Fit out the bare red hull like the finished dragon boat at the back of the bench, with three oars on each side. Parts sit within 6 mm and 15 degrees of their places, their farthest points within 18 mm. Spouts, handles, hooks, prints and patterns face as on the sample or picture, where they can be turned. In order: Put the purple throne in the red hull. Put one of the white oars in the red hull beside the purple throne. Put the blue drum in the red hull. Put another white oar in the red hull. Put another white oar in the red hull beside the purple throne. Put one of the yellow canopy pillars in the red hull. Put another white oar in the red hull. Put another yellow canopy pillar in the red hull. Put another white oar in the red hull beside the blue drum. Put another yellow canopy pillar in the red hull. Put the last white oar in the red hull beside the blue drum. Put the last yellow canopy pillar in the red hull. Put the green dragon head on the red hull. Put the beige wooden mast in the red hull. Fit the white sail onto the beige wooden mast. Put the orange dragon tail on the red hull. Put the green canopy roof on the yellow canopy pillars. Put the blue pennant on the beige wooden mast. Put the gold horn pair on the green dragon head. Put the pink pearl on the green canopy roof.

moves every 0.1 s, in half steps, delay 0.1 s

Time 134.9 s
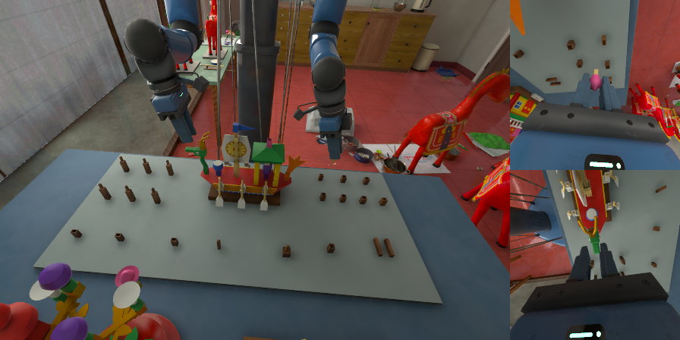C544 R460589372520598500497500400021e448550450 L560603376529594481555500583021e561547466

R473468497488448519500 L419452480499560502500
R471470496479434527500 L420454482499560502500
R470470492472428529500 L421452484502560501500
R468470493469426532500 L420452485502560501500
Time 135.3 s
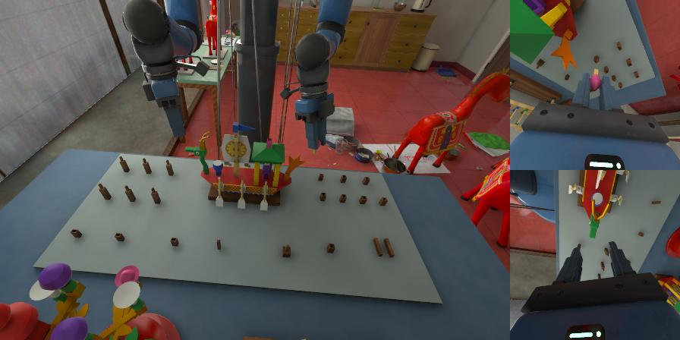C544 R453582371504599490543490410050e448550452 L542592372517594470587500550021e564547463

R467468492468426533500 L420452485500560500500
R468466491470426535500 L421454487500558500500
R468466491474424533500 L424456486502552501500
R471466490479420530500 L431462487499542502500
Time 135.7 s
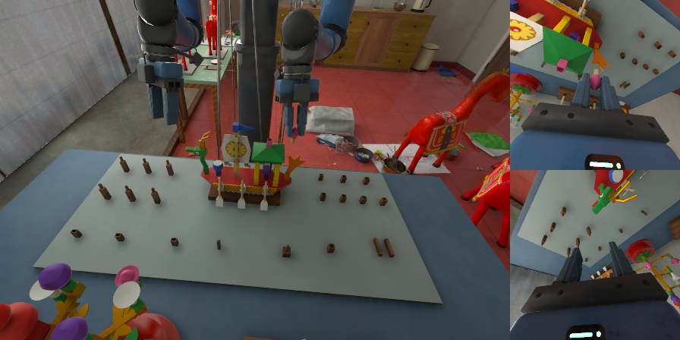C544 R446575369492594466587490451050e447549463 L525582370503594466600500509021e563548455

R473466492483418525500 L441470488499530502500
R476466494487416518500 L454480492502518501500
R477466499491416511500 L463490494502510501500
R480470498495422503500 L479502497
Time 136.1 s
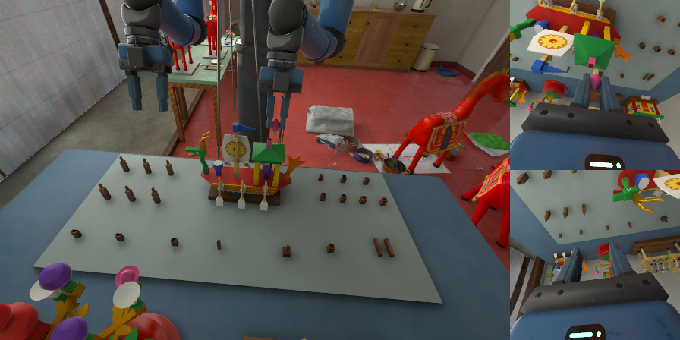C544 R441567368505589455599501513050e451548466 L514577368497594466600501492021e560549449

R482474500494432498500 L493510499
R480478498493450496500
R480482498495468496500 L500502500
R487494499498484499500
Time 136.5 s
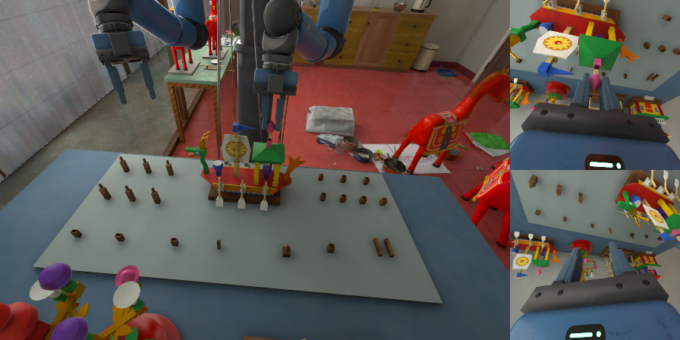C544 R436562368525587457587500550050e451549457 L513578367496594466600501492021e560549449

R494506500
R499506502
R499502502
hold
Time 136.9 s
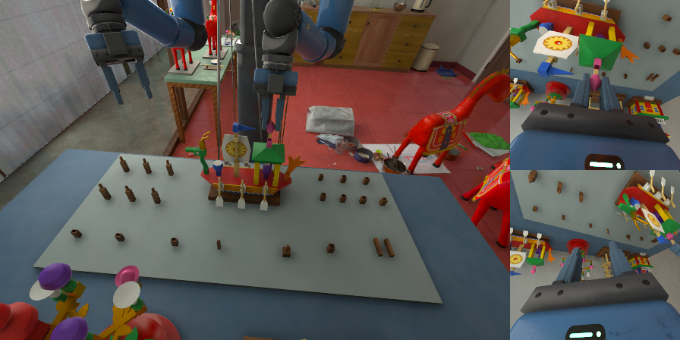C544 R435563368525587457586500551050e451549457 L513578368496594466600501492021e560549449

hold
L500504500498498499500
L502506501496498499500
L502508501
L502510501
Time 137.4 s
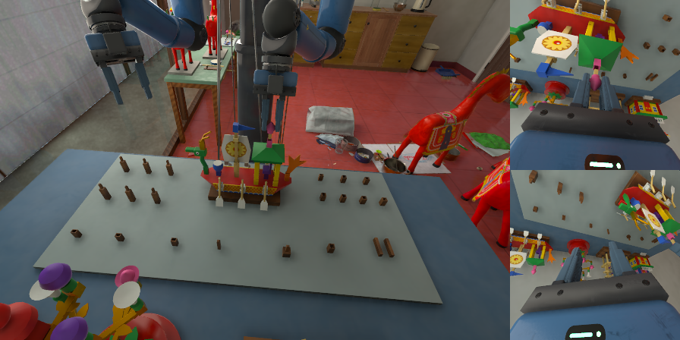C544 R435563368525587457586500551050e451549457 L513579368497593464600500493021e561549450

L500514500500498500500
L500514500
L500514500
L500516500
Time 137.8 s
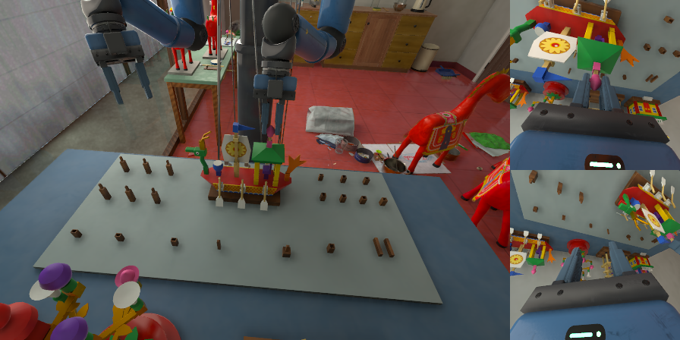C544 R435563368525587457586500551050e451549457 L513582368497593464600500494021e561549450

L500516500
L501514498
hold
L500504500
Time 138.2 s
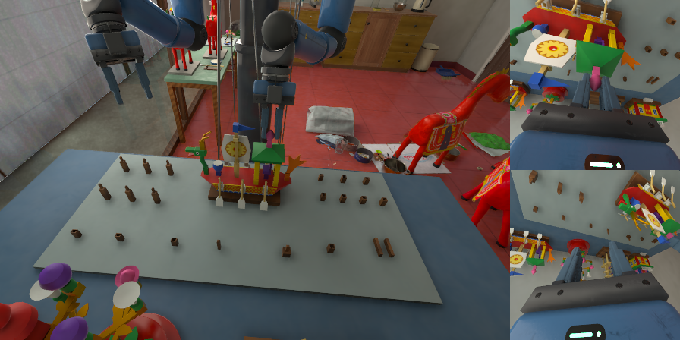C544 R435563368525587457586500551050e451549457 L513585368497593464600500494021e561549451

hold
hold
L500504500500500500513
L500502500
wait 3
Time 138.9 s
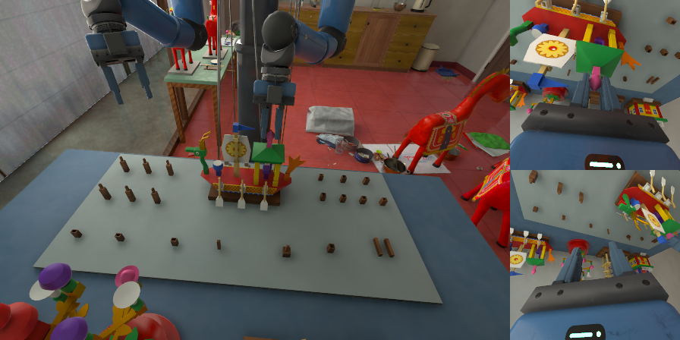C544 R435563368525587457586500551050e451549457 L513585368498593464600500494034e562549451

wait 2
L500498500
hold
L500498500
L500492500
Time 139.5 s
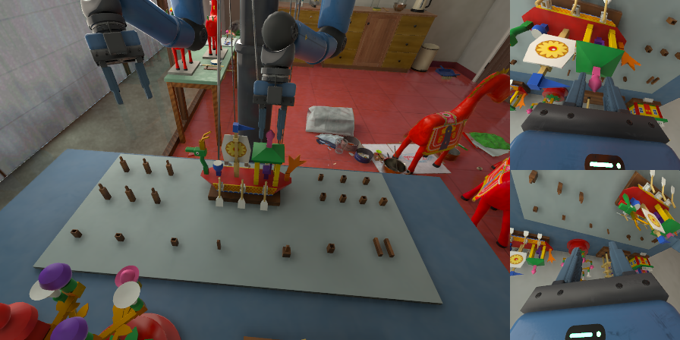C544 R435563368525587457586500551050e451549457 L513585368497593464600500494034e562549451

L500480500
L500464500
L502452501
L513448498498506499516
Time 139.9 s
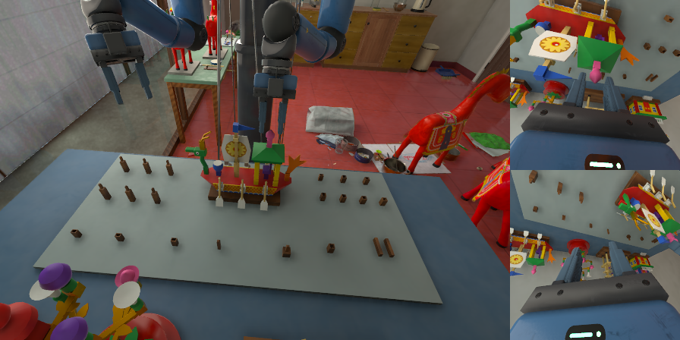C544 R435563368525587457586500551050e451549457 L513578368497593464600500494034e560549449

L534448492497514500500
L556454488494524500500
L577460485492536501500
L590466483490542502500
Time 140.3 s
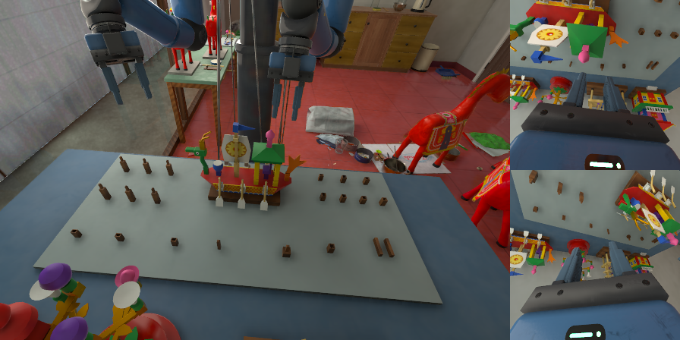C544 R435563368525587457586500551050e451549457 L525568365490592461597500476034e560549454

L594472481489542504500
L592476483489542504500
L588480485490540502500
L578486484493534502500
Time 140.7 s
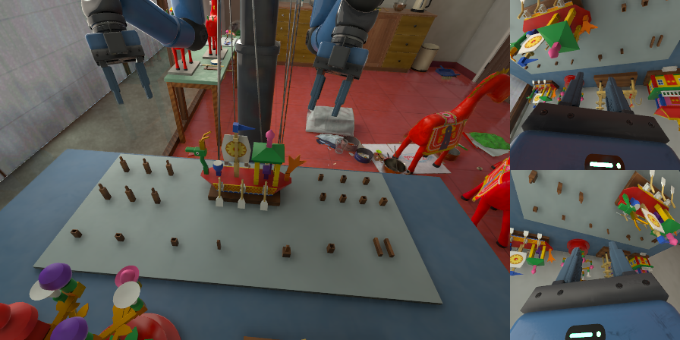C544 R435563368525587457586500551050e451549457 L545562362474588460584500447050e554549455

L566494486496522502500
L548504491497512500500
L525512496
L508512499500502500500
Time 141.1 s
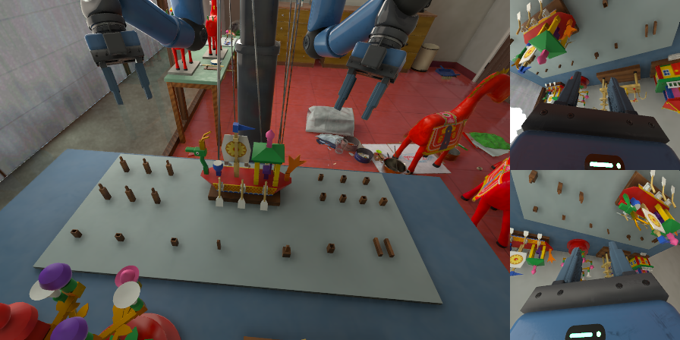C544 R436563368525587457586500551050e451549457 L556562359469586461578500437050e553549450

hold
hold
hold
hold
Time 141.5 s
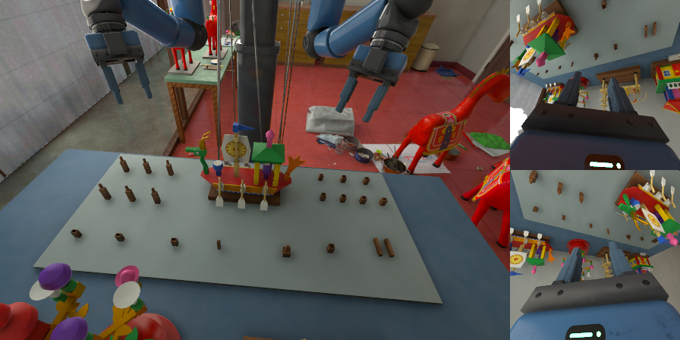C544 R435563368525587457586500551050e451549457 L556563360468586461577500437050e553549450

hold
hold
hold
hold
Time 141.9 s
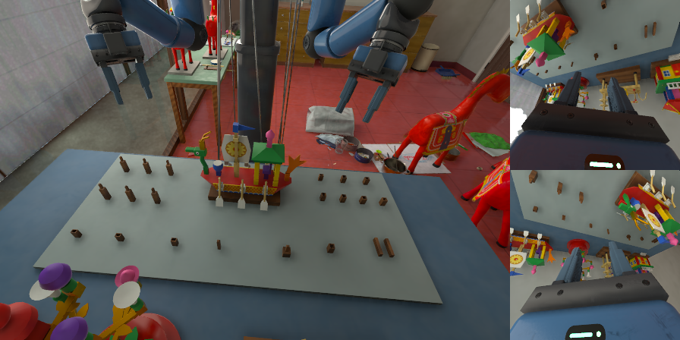C544 R435563368525587457586500551050e451549457 L556563359469586461577500437050e553549450

hold
hold
hold
hold
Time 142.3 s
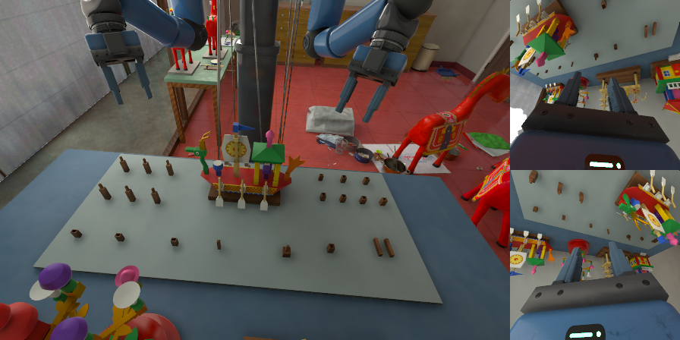C544 R435563368525587457586500551050e451549457 L556563359469586461578500437050e553549450

hold
hold
hold
hold
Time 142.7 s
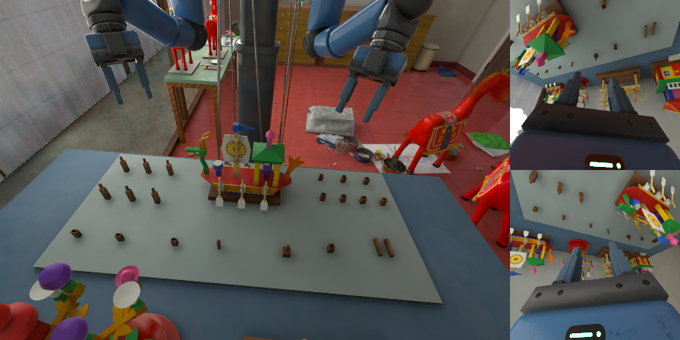C544 R435563368525587457586500551050e451549457 L556563359469586461578500437050e553549450

done
